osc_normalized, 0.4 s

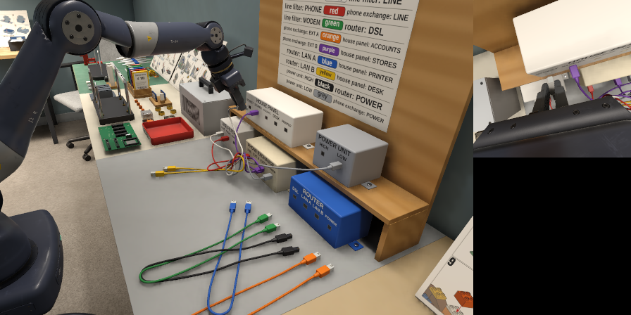R 715 187 162, 45 0 -89, 1 -100 0, 13. Base. Camera 298 -643 486, 39 79 -48, 90 -44 1

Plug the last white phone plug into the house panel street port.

[-0.021, -0.002, -0.009, 0.005, -0.216, -0.006, 0.88, 0.000, 0.000, 0.000]
